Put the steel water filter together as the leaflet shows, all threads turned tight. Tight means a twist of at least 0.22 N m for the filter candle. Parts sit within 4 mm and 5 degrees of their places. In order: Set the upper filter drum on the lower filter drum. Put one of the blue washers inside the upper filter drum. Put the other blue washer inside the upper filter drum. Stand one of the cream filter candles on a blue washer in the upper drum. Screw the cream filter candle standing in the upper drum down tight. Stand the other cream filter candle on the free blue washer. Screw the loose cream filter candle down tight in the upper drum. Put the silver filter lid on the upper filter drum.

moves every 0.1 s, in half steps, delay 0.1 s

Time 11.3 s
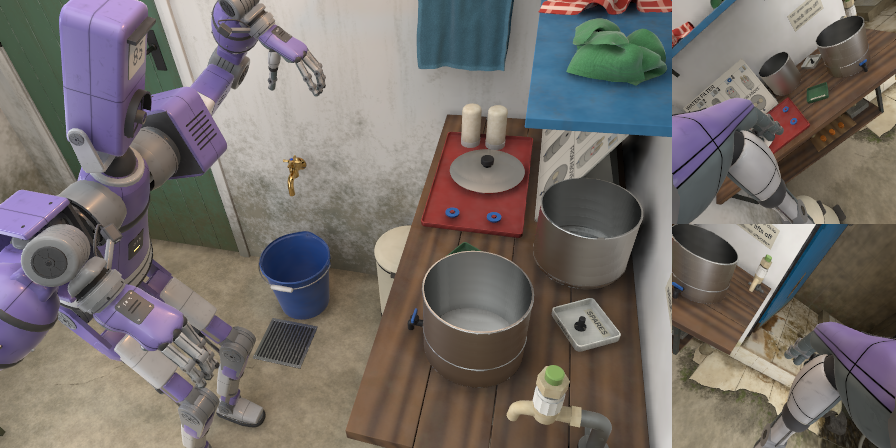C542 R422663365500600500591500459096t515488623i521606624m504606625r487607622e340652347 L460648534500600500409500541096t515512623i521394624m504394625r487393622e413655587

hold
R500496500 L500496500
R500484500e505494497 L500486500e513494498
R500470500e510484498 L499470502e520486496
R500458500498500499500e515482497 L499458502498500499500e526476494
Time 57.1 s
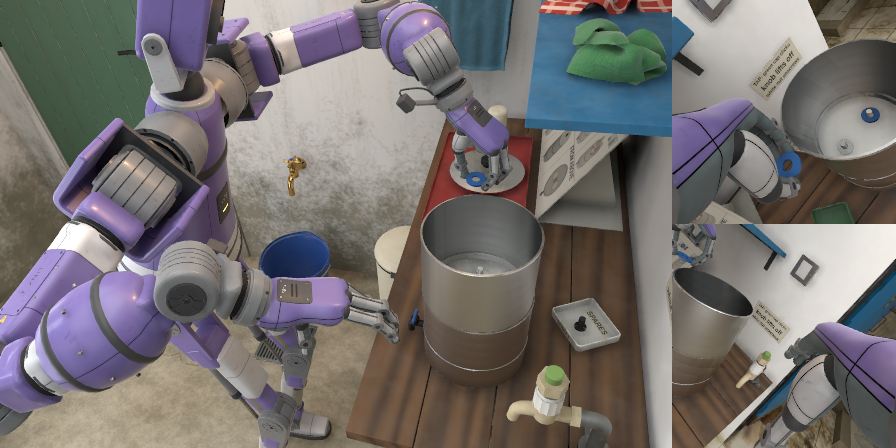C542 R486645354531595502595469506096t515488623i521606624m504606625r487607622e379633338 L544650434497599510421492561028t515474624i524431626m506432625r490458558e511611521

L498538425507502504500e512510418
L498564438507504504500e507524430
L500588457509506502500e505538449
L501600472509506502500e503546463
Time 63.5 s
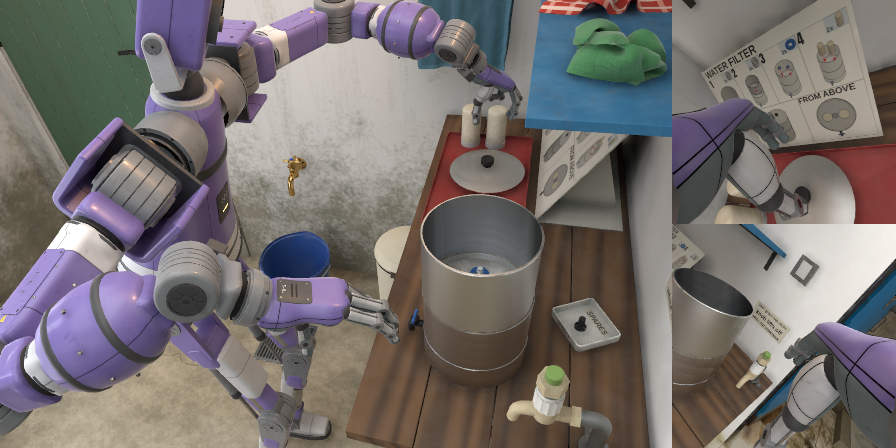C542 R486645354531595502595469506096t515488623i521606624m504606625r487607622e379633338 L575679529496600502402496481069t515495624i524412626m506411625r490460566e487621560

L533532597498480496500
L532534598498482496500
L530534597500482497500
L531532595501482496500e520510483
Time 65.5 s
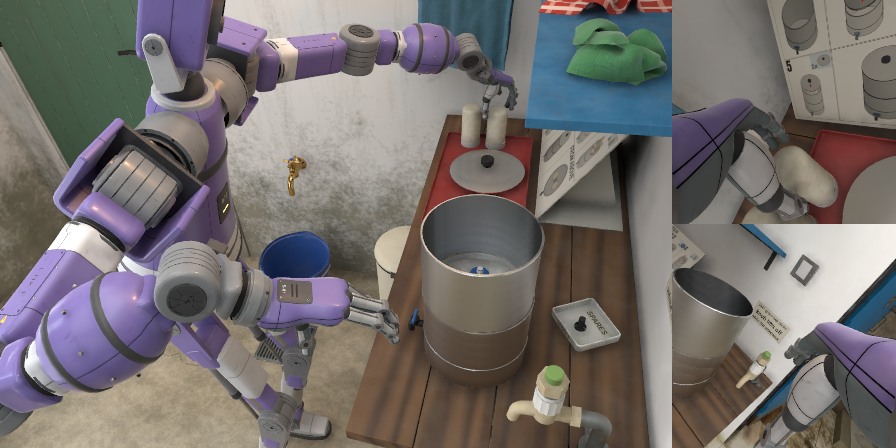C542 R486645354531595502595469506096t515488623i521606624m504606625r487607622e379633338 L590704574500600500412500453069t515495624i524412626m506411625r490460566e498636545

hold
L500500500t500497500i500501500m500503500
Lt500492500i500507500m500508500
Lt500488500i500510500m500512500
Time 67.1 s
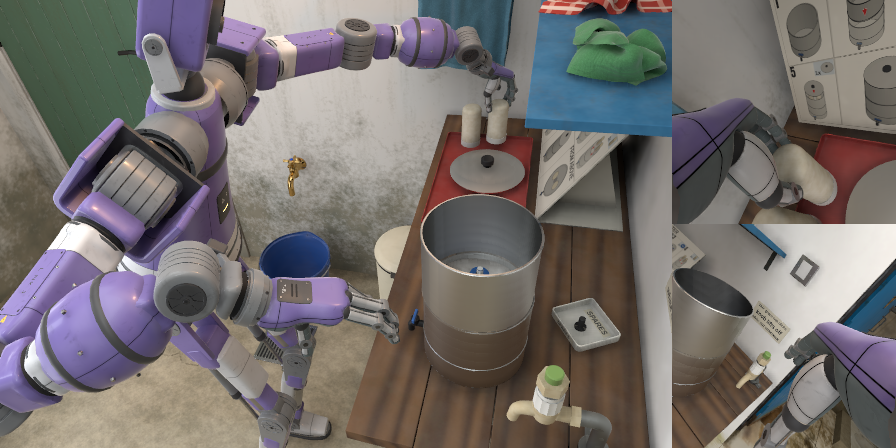C542 R486645354531595502595469506096t515488623i521606624m504606625r487607622e379633338 L590699574500600500412500453043t515482624i524423625m506424625r490460559e497633548

Lt501478495i499512498m500512497r500499498
Lt501481496i499511498m500511497r500499498
L500498497t501482496m500510497r500499499
L497486485500502500500t501479495i499512498m500511497r500498499
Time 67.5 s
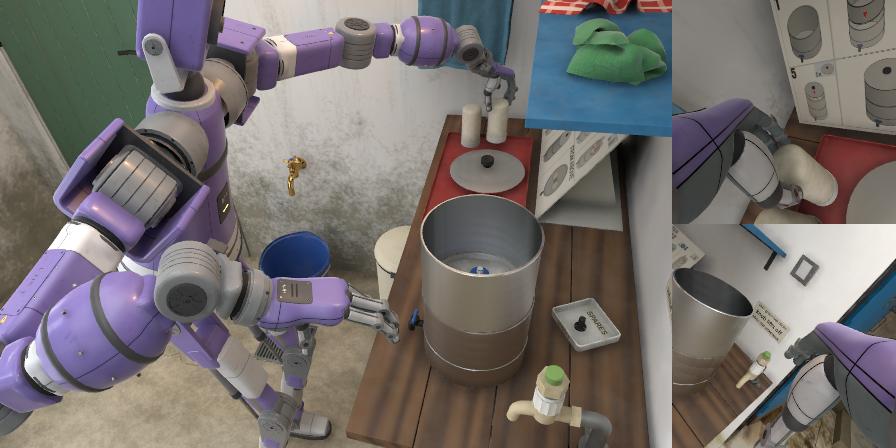C542 R486645354531595502595469506096t515488623i521606624m504606625r487607622e379633338 L590699575500600500412500453044t514483624i524423625m506424625r490458556e497633548

L492470469500504500500t502473493i498514497m500513496
L483454446500506500500t503468491i498516497m500515495e467462545
L475444428498508499500t503467491i498517497m500516495e465460547
L469440416498510499500t503466490e463466540
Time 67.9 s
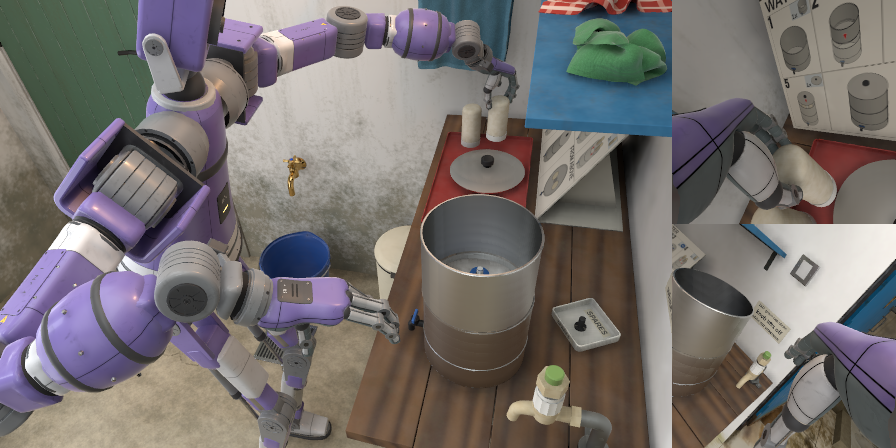C542 R486645354531595502595469506096t515488623i521606624m504606625r487607622e379633338 L588692566500600500410501456043t514482624i524423625m506425625r490457556e493628554

L466442413500510500500t503467490m500516495e470474529
L463446408499510502500t503468491e476480522
L462452409499510502500t503470492i498516497m500515496e484484515
L460448408499510502500t503472493i498515497m500514496
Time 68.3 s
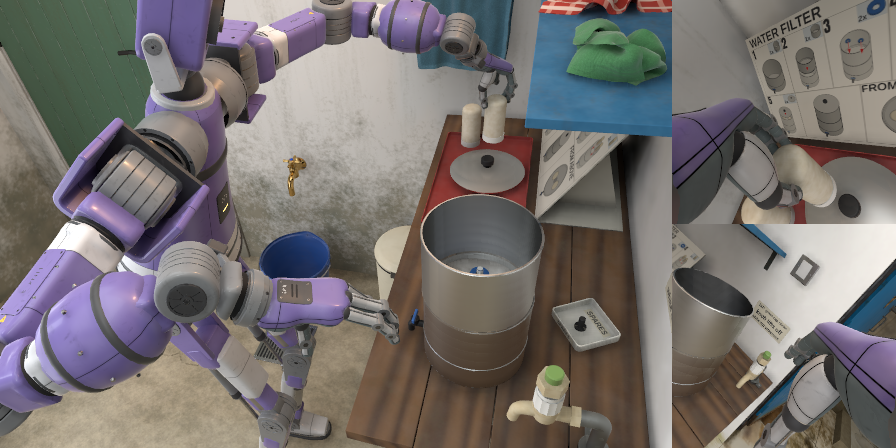C542 R486645354531595502595469506096t515488623i521606624m504606625r487607622e379633338 L580680547501600500407501462043t514482624i524424625m506425625r490457556e486622561

L459452412500510503500t503473493i498514497m500513496
L460450408499510502500t503475494i498513498
L460452408499510502500m500512497
L460452408499510502500t503476495
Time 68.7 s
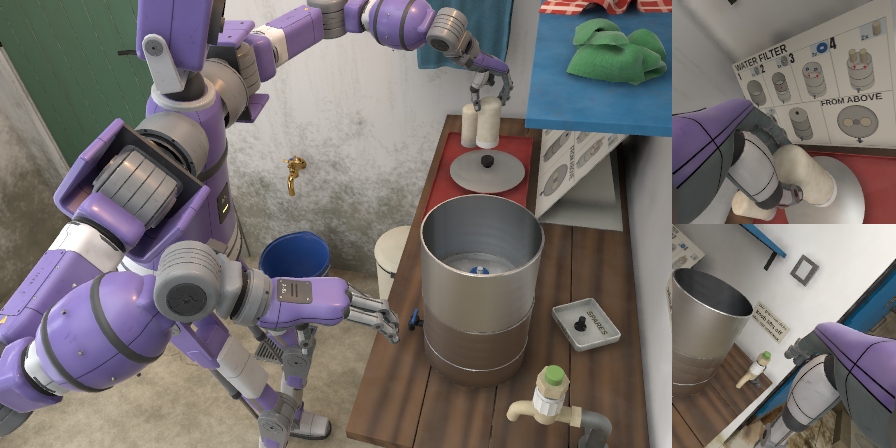C542 R486645354531595502595469506096t515488623i521606624m504606625r487607622e379633338 L571669528501600500405501469044t515483624i524423626m506425625r490457556e484620563

L459452407499510502500
L459452407500512503500e521480481
L461454411502510501500e525478477
L459454410500510500500e529480472
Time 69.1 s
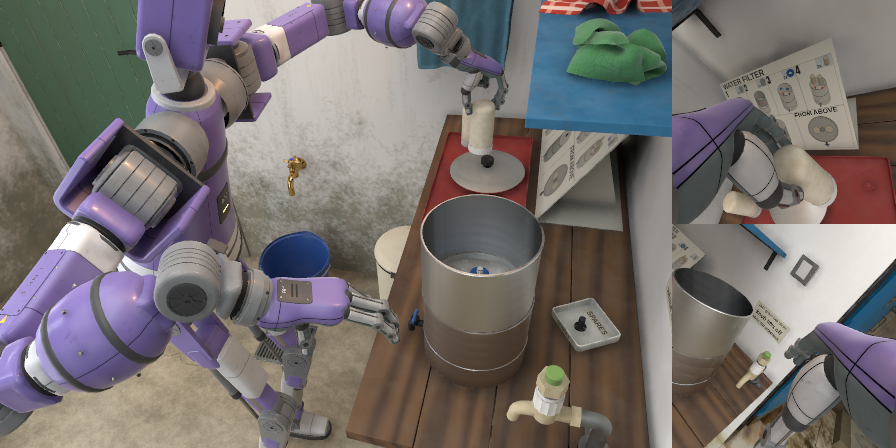C542 R486645354531595502595469506096t515488623i521606624m504606625r487607622e379633338 L563659508500600500403501477044t515483624i524424626m506425625r490457556e487617560

L459454407499510502500t502474493e532484469
L457452408499510502500e534480463
L459452410500510500500t502472493i499514497m500513496e536474455
L457454408502512501500t502471493i498515497m500514496e537474450
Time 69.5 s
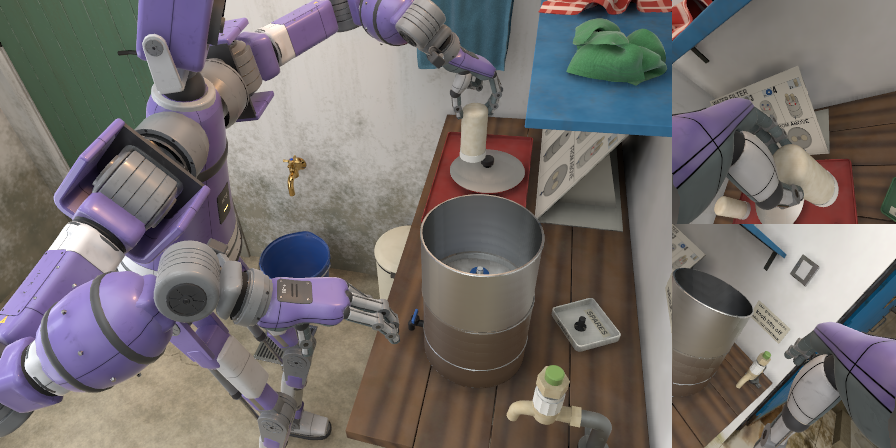C542 R486645354531595502595469506096t515488623i521606624m504606625r487607622e379633338 L553649488501600500401501484044t515483624i524423626m506425625r490457556e494613553

L459454410502510501500i498515497e537472445
L457454408500510500500e536468436
L459454410500510500500t502472493i498514497m499513496e533466434
L460456408499510502500e530466428
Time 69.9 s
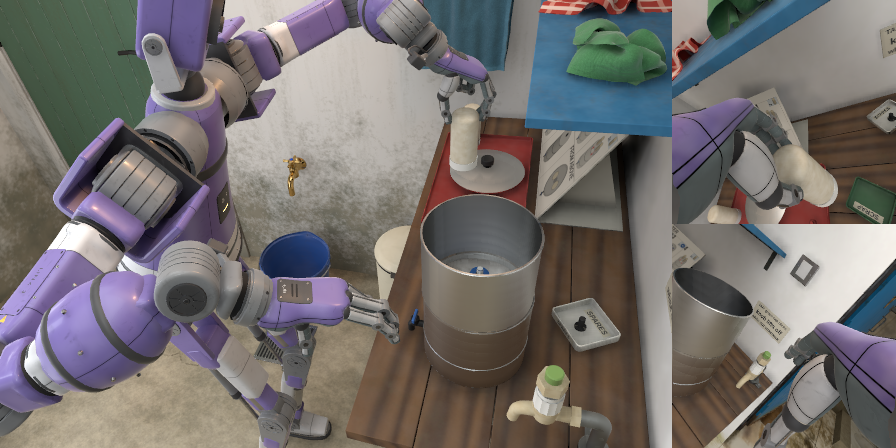C542 R486645354531595502595469506096t515488623i521606624m504606625r487607622e379633338 L544640469501600501400501491044t515483624i524424626m507425625r490457556e502606541

L462456409500510500500t502474493i499513497e526466427
L460456408500510500500e522466419
L462462407500510500500e512454421
L463464405500510500500t503472493i498514497e504446419
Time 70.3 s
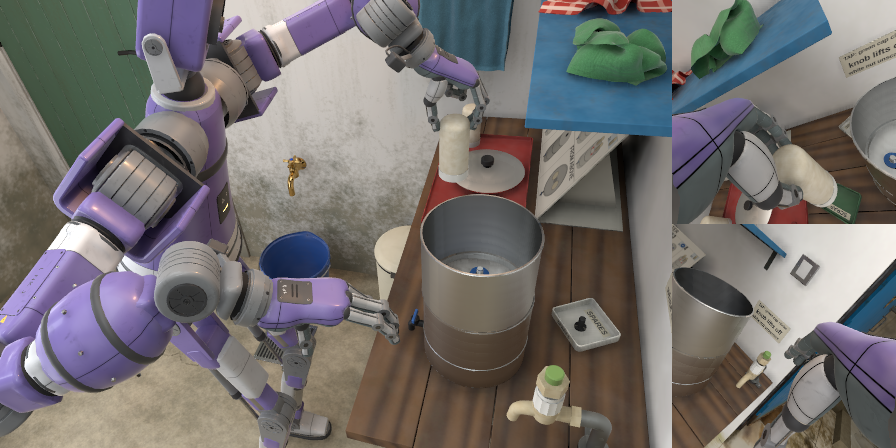C542 R486645354531595502595469506096t515488623i521606624m504606625r487607622e379633338 L536631449500600501400500499044t514483624i524424625m506425625r490457556e508599525

L469472410500510500500e501460422
L473476406498510499500e500472413
L478484402498510499500e499482409
L489488399498510499500e494488408
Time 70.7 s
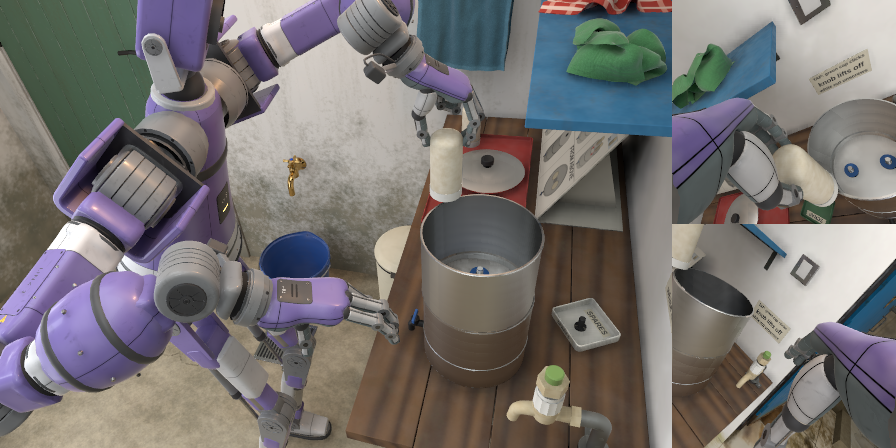C542 R486645354531595502595469506096t515488623i521606624m504606625r487607622e379633338 L529625428501600501400501506043t515483624i524424625m506425625r490457556e509590506

L500490395498510499500
L521494399498510499500
L537496408499510502500
L540498429
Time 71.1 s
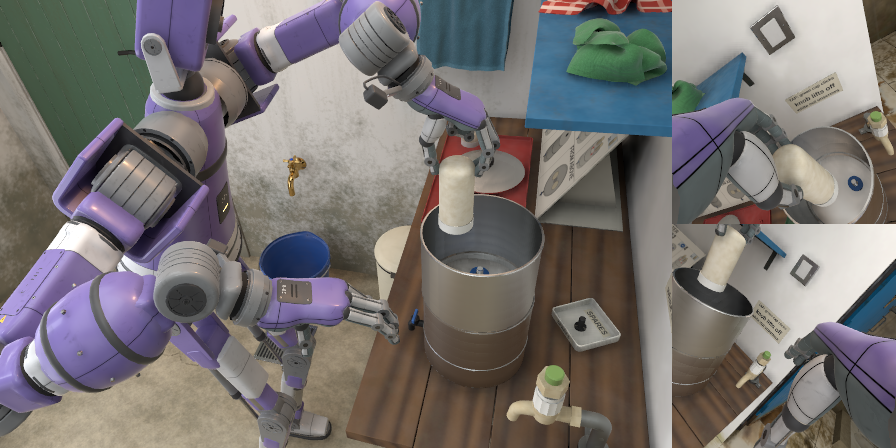C542 R486645354531595502595469506096t515488623i521606624m504606625r487607622e379633338 L531623406501600501401501513043t515483624i524424625m506425625r490457556e507589486

L532498454497504500500
L517500480t502471493i499515498m500514496
L507498495
L502498501
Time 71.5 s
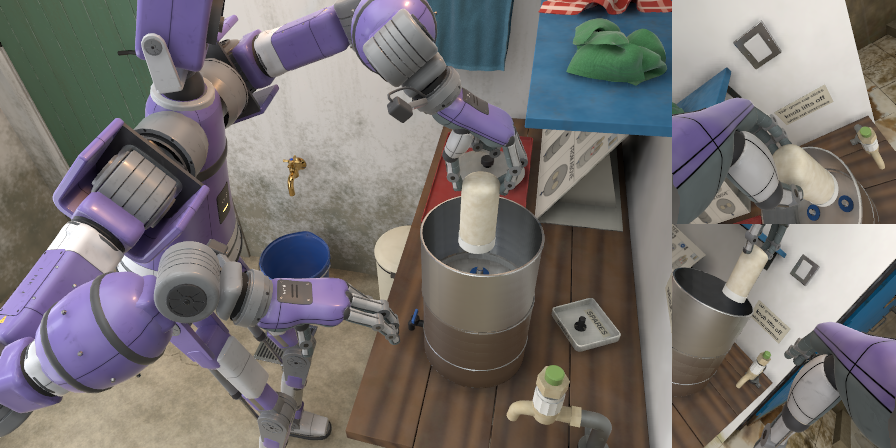C542 R486645354531595502595469506096t515488623i521606624m504606625r487607622e379633338 L536623397500600500401500516043t515483624i524423626m506425625r490457556e504590475

hold
L500502500t502474494i498514497m500513496
L500514500500494500500
L500530500500488500500t502475494i498513497m500512496
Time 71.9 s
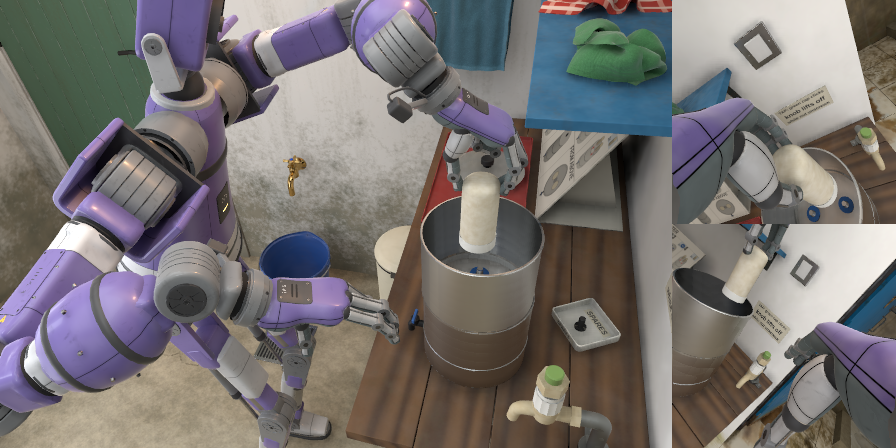C542 R486645354531595502595469506096t515488623i521606624m504606625r487607622e379633338 L536624397500600500401500515044t514483624i524424626m506425625r490457556e505591476

L500550500500480500500e502516489
L500570500500472500500t502474494e503526484
L500582500501468498500t503472493i498514497m500513496e503534479
L500586500501468498500t503471493e501540474
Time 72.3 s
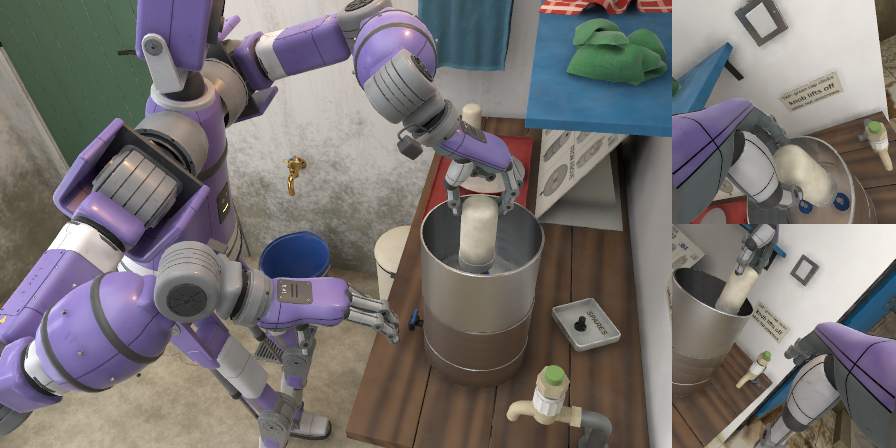C542 R486646354531595502595469506096t515488623i521606624m504606625r487607622e379633338 L536636397500600500400500499044t514483624i524424625m506425625r490457556e505595473

L497592500501468498500e499544473
L499586502498472499500e500542476
L500572500500480500500
L500548500500488500500
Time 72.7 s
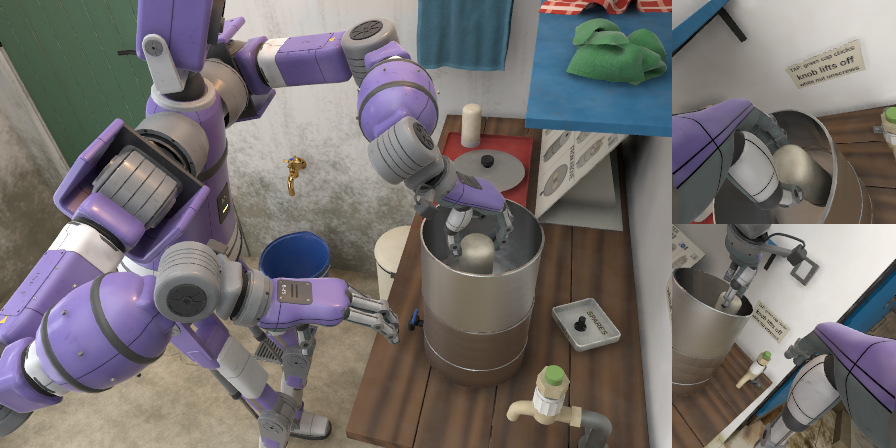C542 R486645354531595502595469506096t515488623i521606624m504606625r487607622e379633338 L536655397501600500403501477044t514483624i523424625m506425625r490457556e505604468

L497532500
L500520500
L500516500
L500514500
